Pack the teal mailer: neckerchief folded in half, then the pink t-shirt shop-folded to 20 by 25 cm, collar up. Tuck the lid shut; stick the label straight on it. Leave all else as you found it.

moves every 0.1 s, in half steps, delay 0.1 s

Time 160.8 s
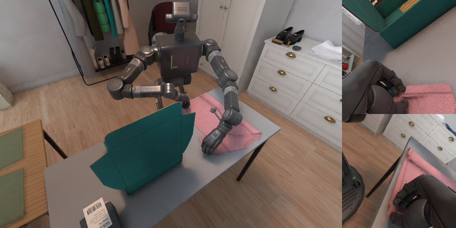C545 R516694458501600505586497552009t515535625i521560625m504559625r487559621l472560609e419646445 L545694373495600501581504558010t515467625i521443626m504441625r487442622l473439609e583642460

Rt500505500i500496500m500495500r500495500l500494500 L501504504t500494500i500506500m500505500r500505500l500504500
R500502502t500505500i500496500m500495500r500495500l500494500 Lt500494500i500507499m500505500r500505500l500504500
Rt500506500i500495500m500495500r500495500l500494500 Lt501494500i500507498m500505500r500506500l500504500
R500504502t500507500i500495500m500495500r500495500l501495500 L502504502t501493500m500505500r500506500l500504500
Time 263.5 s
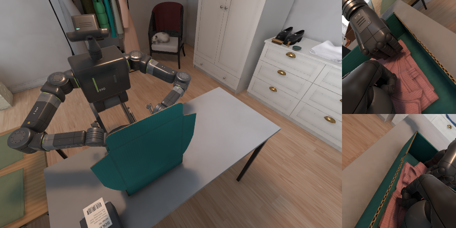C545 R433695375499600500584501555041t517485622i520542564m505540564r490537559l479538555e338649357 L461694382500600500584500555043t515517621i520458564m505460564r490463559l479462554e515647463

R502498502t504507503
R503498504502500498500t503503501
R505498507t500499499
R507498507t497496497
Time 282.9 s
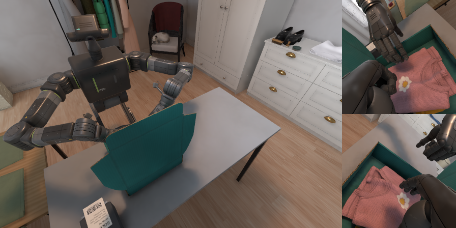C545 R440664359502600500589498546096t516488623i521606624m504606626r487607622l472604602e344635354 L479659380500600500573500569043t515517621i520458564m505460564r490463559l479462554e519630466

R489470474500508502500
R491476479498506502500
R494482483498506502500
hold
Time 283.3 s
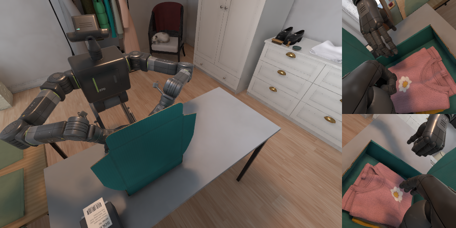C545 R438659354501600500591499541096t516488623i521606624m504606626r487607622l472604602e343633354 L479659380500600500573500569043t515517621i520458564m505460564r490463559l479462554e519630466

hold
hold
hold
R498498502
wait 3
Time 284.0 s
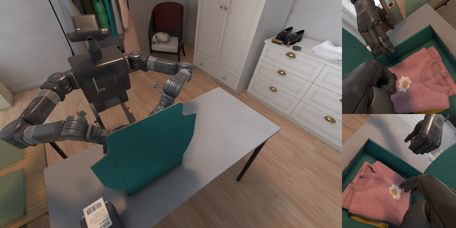C545 R437659353500600500592500539096t516488623i521606624m504606626r487607622l472604602e343632354 L479659380500600500573500569043t515517621i520458564m505460564r490463559l479462554e519630466

L496502501500502500500t500481504i500504518m500499526r499501524l502505516
L492506503500504500500t500485503i501489548m499462558r497471557l501495543
L488510502498506502500t500493502i502454559m499444557r495438559l495460553
L486512502498508502500t500507499i501435541m499443533r498432537l491429530
L485514504498508502500i500446512m500467506r500461509l494445508
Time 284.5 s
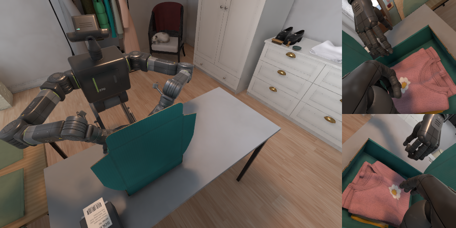C545 R437659353500600500592500539096t516488623i521606624m504606626r487607622l472604602e343632354 L477660380499600499575501567062t515504624i522434622m504420624r487424621l478443607e519632466

L483518504498510502500t500506499m500482500r501484498l498472495
L483520504498510504500r500493498l500492497
L484522502498510504500l499494497
L486524502498510502500i500499500
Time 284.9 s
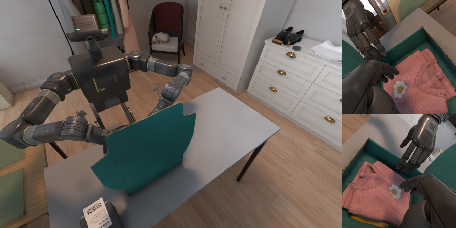C545 R437659353500600500592500539096t516488623i521606624m504606626r487607622l472604602e343632354 L474664381497600498579503561096t515512623i521395624m504395626r487395622l473399604e518635466

L488526502498508502500e498512500
L488528502498506502500
L490530503498504502500
L490530503
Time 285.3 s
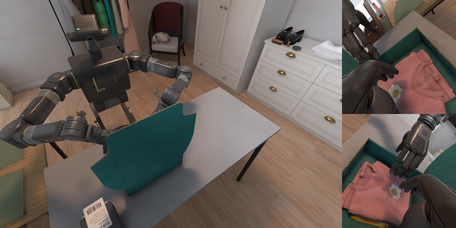C545 R437659353500600500592500539096t516488623i521606624m504606626r487607622l472604602e343632354 L471670381496600497582505557096t515512623i521394624m504394626r487394621l472396602e518638466

L490528503498502502500
L492526503
L494526503500502502500
L494524501500502502500
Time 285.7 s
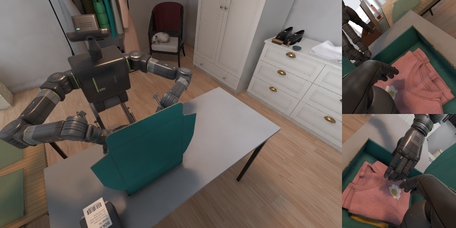C545 R437659353500600500592500539096t516488623i521606624m504606626r487607622l472604602e343632354 L470676381495600496583507556096t515512623i521394624m504394626r487394621l472396602e518642466

L494520501
L498516502
L498512502498502500500
L500508502
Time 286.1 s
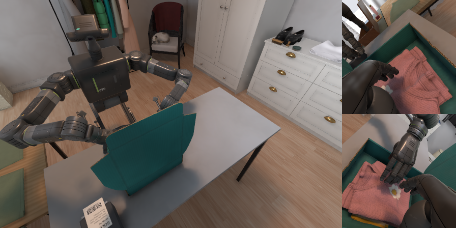C545 R437659353500600500592500539096t516488623i521606624m504606626r487607622l472604602e343632354 L469680381494600496583507555096t515512623i521394624m504394626r487394621l472396602e517644466

hold
L500498502
hold
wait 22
L500504502
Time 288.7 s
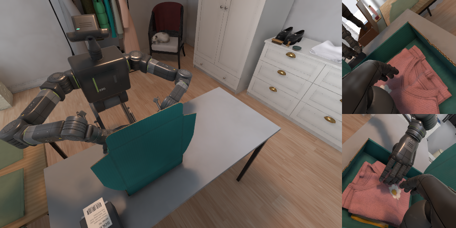C545 R437659353500600500592500539096t516488623i521606624m504606626r487607622l472604602e343632354 L469681381494600495584508554096t515512623i521394624m504394626r487394621l472396602e517644467

L500508502
L500510502
L500510502
L500510502
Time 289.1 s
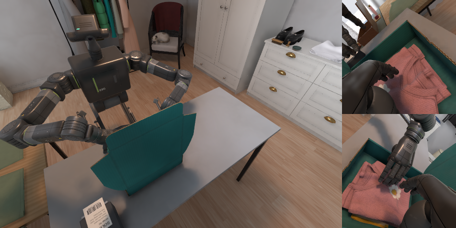C545 R437659353500600500592500539096t516488623i521606624m504606626r487607622l472604602e343632354 L469683381494600495584508554096t515512623i521394624m504394626r487394621l472396602e517645467

L500510502500500502500
L500510502
L500510502
L500510502
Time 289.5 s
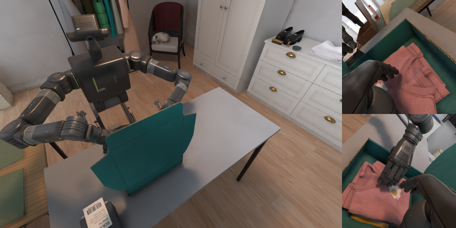C545 R437659353500600500592500539096t516488623i521606624m504606626r487607622l472604602e343632354 L469686381493600495583508554096t515512623i521394624m504394626r487394621l472396602e517647467

L498510502
L498512502
L500510502e500500502
L500510502e500500502
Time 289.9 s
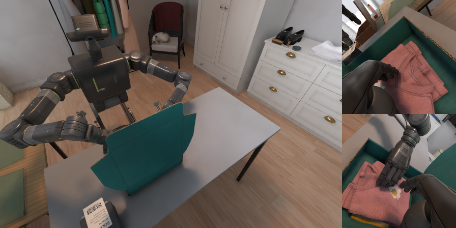C545 R437659353500600500592500539096t516488623i521606624m504606626r487607622l472604602e343632354 L469688381493600495583508554096t515512623i521394624m504394626r487394621l472396602e517648467

L500508502e500502502
L499512504500500502500e500508502
L500510502
L500510502
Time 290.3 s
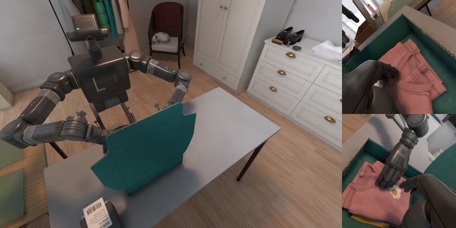C545 R437659353500600500592500539096t516488623i521606624m504606626r487607622l472604602e343632354 L469691381492600495583509554096t515512623i521394624m504394626r487394621l472396602e517648468

hold
hold
hold
L496498499
R500498502 L494498499
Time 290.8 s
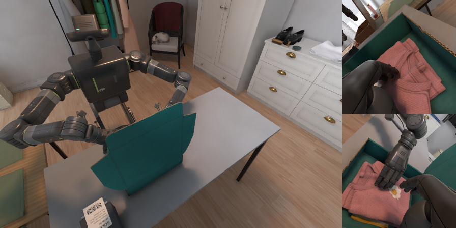C545 R437659353500600500592500540096t516488623i521606624m504606626r487607622l472604602e343632354 L469692381492600495583509554096t515512623i521394624m504394626r487394621l472396602e517649468

L492500497
L492498497
L490498497
L490498499
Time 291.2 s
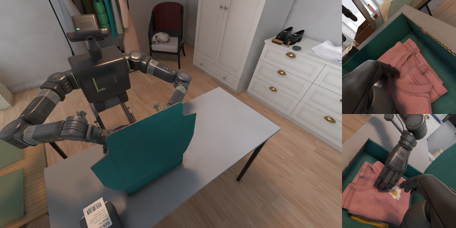C545 R437659353500600500592500539096t516488623i521606624m504606626r487607622l472604602e343632354 L467692380492600495583509555096t515512623i521394624m504394626r487394621l472396602e516649467

L490498499
L490498497
L488498497
L488498497
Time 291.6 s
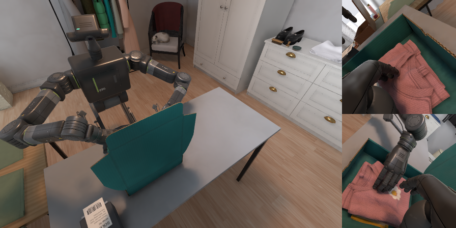C545 R437659353500600500592500539096t516488623i521606624m504606626r487607622l472604602e343632354 L466692379492600495583509554096t515512623i521394624m504394626r487394621l472396602e515649465

L490498497
L490498497
L490498497
L488498497
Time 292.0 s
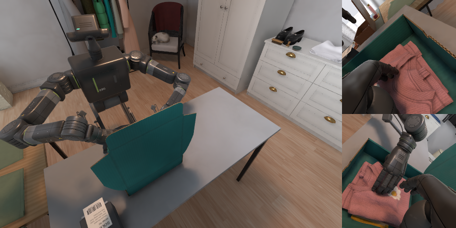C545 R437659353500600500592500540096t516488623i521606624m504606626r487607622l472604602e343632354 L464692378492600495583509555096t515512623i521394624m504394626r487394621l472396602e515649464

L489498495m500499499
L491500495
L490500497500498498500
L490498499
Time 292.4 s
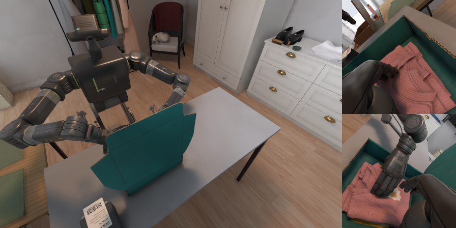C545 R437659353500600500592500540096t516488623i521606624m504606626r487607622l472604602e343632354 L462692377492600495583509555096t515512623i521394624m504394625r487394621l472396602e514650463

L490498497
L492498497
L492498497m500500501
L492498499
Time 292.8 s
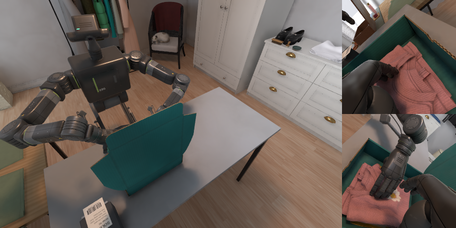C545 R437659353500600500592500539096t516488623i521606624m504606626r487607622l472604602e343632354 L460692376493600495583509555096t515512623i521394624m504394625r487394621l472396602e513649461

hold
hold
hold
hold
hold
Lm499499499
hold
hold
Lm500499500
hold
hold
hold
hold
Lm501500500
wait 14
Lm499500500
hold
hold
hold
hold
hold
Lm500500501
hold
Lm501499500
hold
